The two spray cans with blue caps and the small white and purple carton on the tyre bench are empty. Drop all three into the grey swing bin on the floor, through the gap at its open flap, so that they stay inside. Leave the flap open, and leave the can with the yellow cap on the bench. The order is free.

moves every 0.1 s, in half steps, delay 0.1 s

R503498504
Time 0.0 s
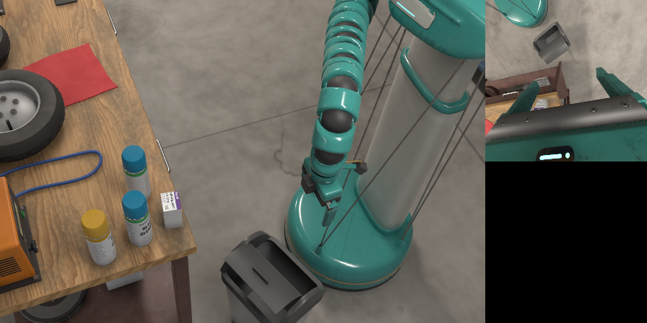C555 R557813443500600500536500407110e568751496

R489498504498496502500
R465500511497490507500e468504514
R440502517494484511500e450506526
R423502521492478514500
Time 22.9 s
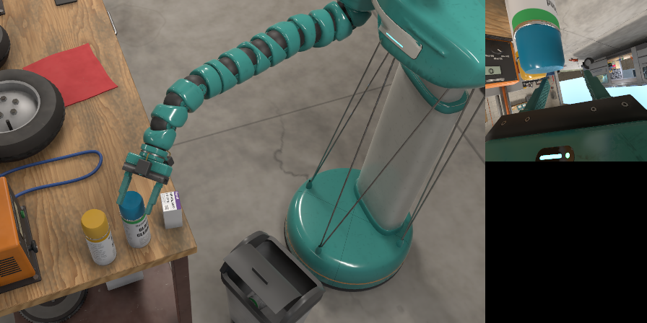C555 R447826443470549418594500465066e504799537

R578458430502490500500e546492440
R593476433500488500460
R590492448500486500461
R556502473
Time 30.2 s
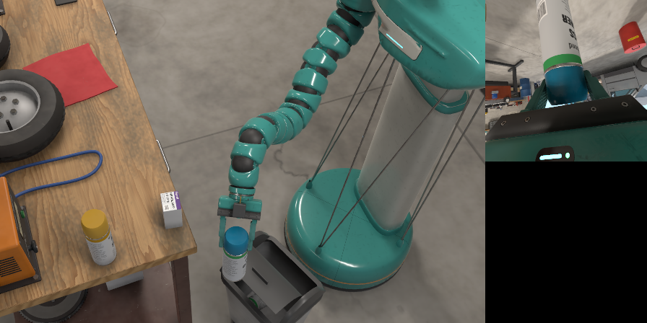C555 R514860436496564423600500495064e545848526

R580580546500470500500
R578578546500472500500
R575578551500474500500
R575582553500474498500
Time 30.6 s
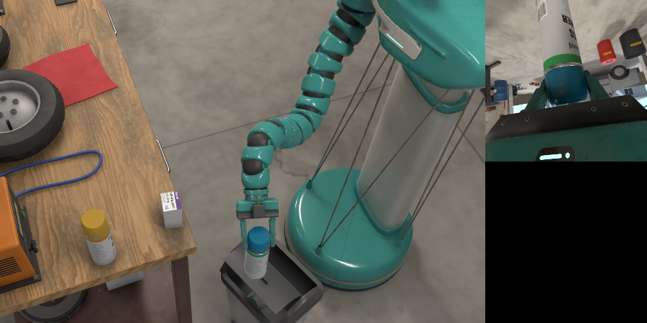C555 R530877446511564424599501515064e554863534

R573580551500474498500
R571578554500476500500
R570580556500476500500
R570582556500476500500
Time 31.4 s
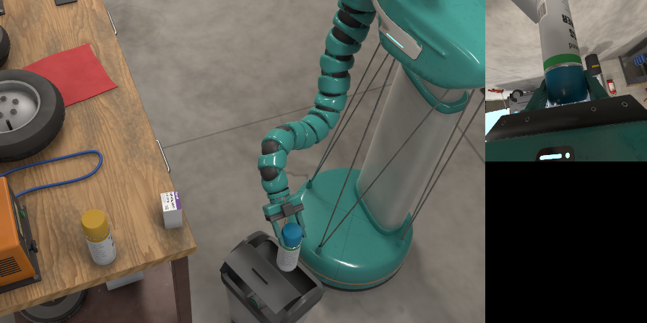C555 R558911469536564432588501547064e569888554

R554588551502472500500
R540578541502472500500
R524560528502478500500
R513536516500486500500
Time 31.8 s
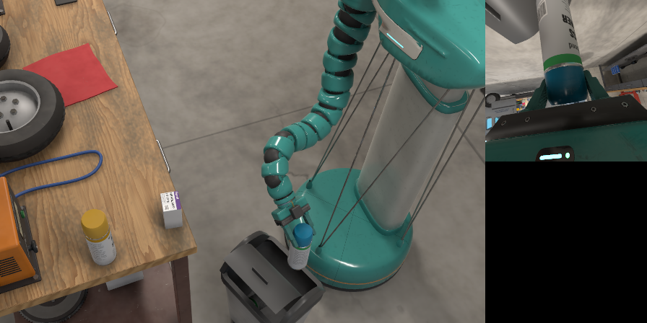C555 R568930479549564441577500564064e569895560

hold
hold
hold
R500498500500498500500
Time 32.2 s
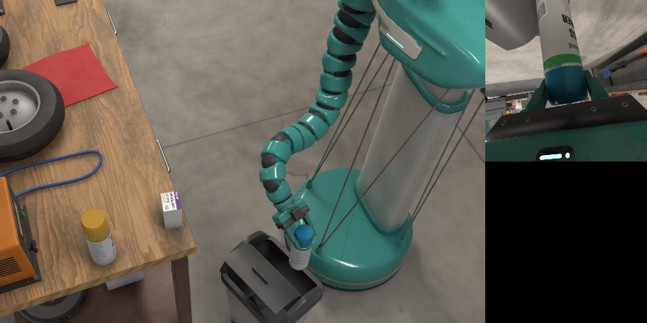C555 R569932480551564443575500567064e569895561

hold
hold
R502518502
R502542502
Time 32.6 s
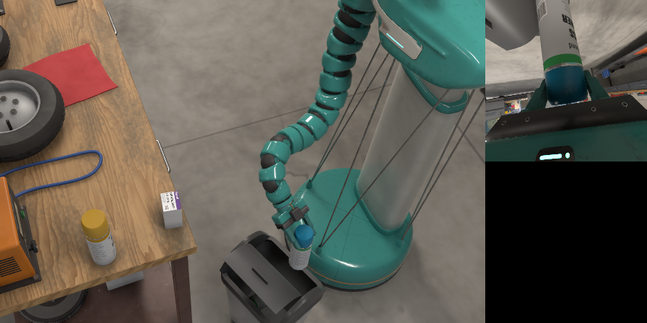C555 R569934480552564443574500567064e568896560

R500562502
R498572500
R500582502
R498582502
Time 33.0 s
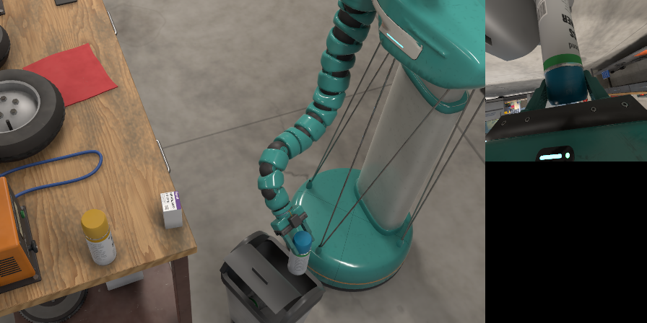C555 R569947479552564443574500568064e566900561

R499584504
R499580504
R496570503
R499562504
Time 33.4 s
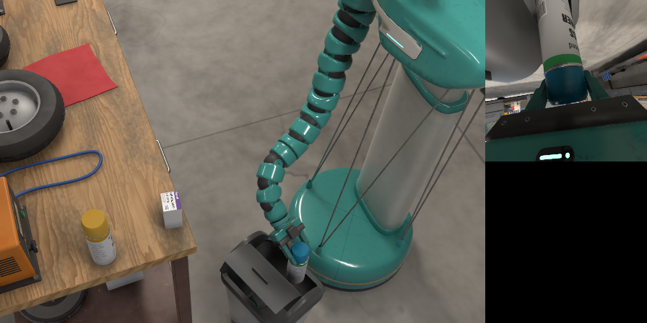C555 R569967479552563443574500567064e562902559

R497548505
R496532501
R498516502
R500504502
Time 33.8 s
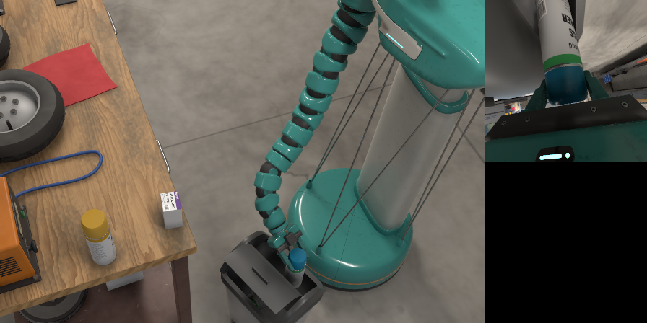C555 R569975480552564443574500567064e558902556

hold
hold
hold
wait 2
R498498500
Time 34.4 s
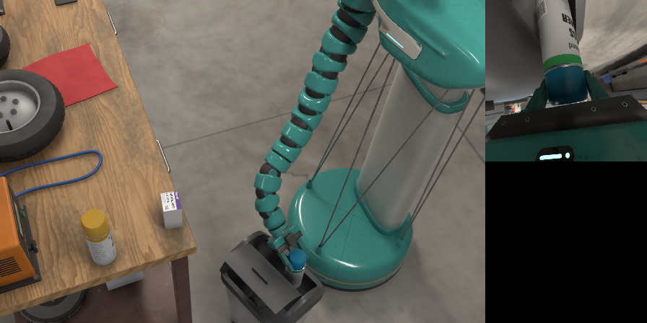C555 R569975480552564443574500567064e558902556

hold
hold
hold
R502498498500500500526
hold
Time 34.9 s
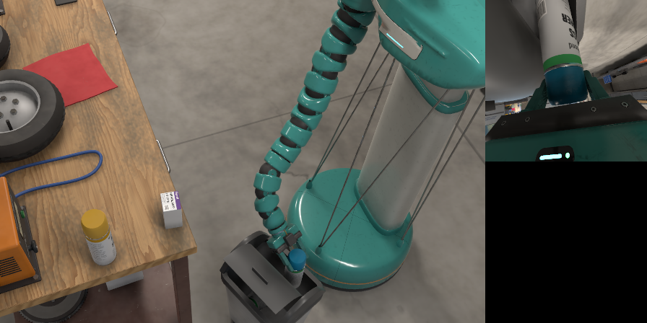C555 R568975480552564443574500567064e557901556

R500498500
hold
hold
hold
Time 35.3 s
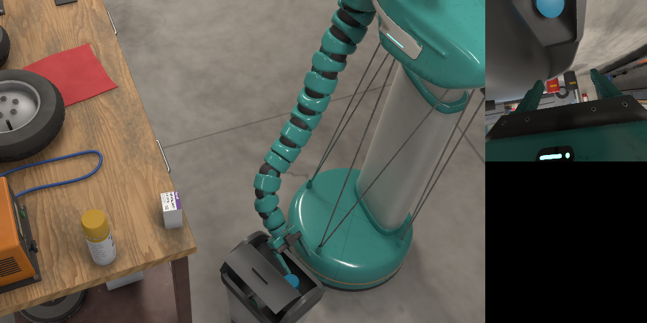C555 R568975480552564443574500567090e557901556

R496478491500502500488
R490454480500504500500
R481428467500510502500
R473416456500518500500
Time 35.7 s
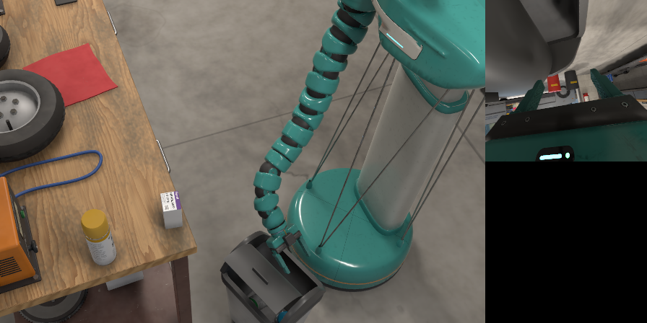C555 R566968477550564442576500566078e560901556

R463412446500524498500
R456414439500528498500
R450420438500534498500
R446422439498538500500
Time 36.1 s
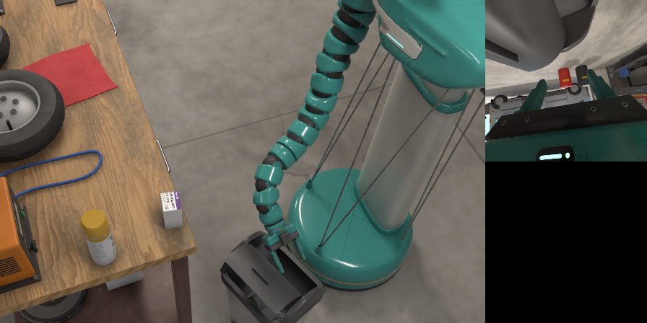C555 R558950465539565434586500551078e562896553

R444422450498538500500
R447422459498538500500
R447420469498540500500
R451420479500540500500
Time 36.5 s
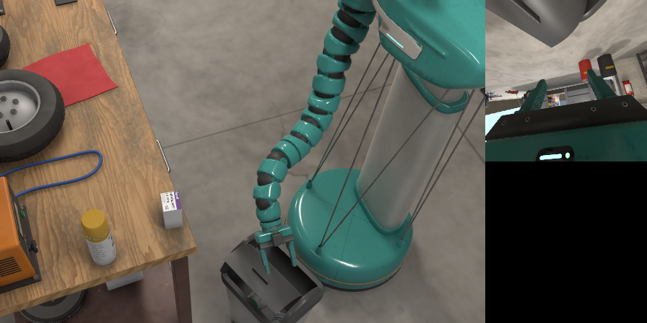C555 R544932455517564425598500522078e565891549

R453418487500540500500
R454420493500538500500
R455418496500538500500
R455416500500538502500
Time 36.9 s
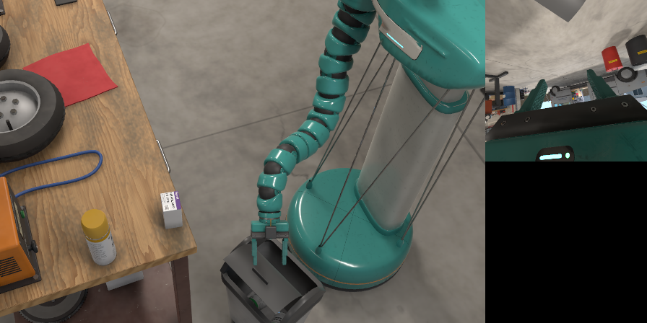C555 R535917453498564423600500497078e570885545

R456418506500540502500
R455420511500540500500
R451420511500538500500
R449418512500538500500
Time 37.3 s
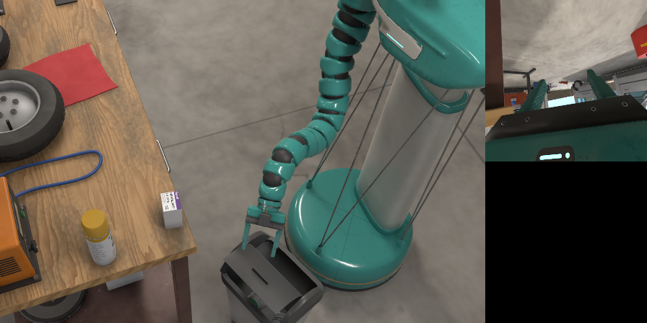C555 R525899455477564427595499469078e573878540

R448418514500540502500
R448420518502540502500
R447424520502538500500
R443422523502538500500
